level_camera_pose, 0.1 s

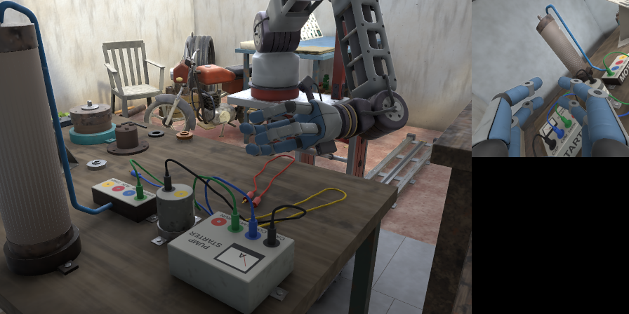R 29 206 608, -91 -2 -41, -33 63 71, 24, tips 19 -20 147, 18 20 147, -18 20 146, -18 -20 147. Camera 395, 0 38 93, 100 1 0
R507551402409498459467563571024t500500500i500500500m500500500r500500500

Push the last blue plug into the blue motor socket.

R504550406405501470480572566024
